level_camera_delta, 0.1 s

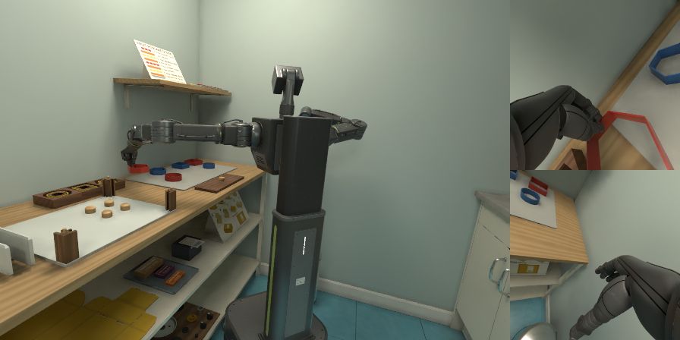R 239 180 1674, 0 100 0, -45 0 89, 81, tips 13 -10 103, 18 89 104, 3 90 105, -11 90 102, -24 88 86. L -618 314 1373, 0 100 2, 81 1 -59, 0, tips 13 -35 104, 18 -45 105, 5 -42 105, -9 -36 47, -18 -35 43. Base. Camera 406, 1 22 98, 100 -6 0

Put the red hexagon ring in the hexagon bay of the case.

R500500500 L450505438500497501500t502469482i499516492m499516490r500500500l500500500 B500500500
